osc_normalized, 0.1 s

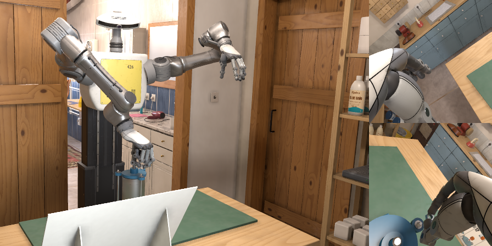R 617 -144 216, 0 -1 -100, 86 50 0, 1, tips 18 39 122, 19 63 123, 7 49 67, -11 47 60. L 522 342 552, 0 0 -100, -100 0 0, 104, tips 9 10 133, 25 -112 135, 7 -113 135, -11 -113 131. Base. Camera 1878 -829 626, -81 56 -16, 56 83 4

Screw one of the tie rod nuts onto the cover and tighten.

[0.000, 0.000, 0.000, 0.000, 0.000, 0.000, 1.00, 0.000, 0.000, 0.000, 0.000, 0.000, 0.000, 0.000, 0.000, 0.000, 0.000, 0.000, 0.000, -0.001, -0.003, 0.001, 0.000, 0.000, 0.000, -1.00, 0.000, 0.000, 0.000, 0.000, 0.000, 0.000, 0.000, 0.000, 0.000, 0.000, 0.000, 0.000, 0.000, 0.000, 0.000]
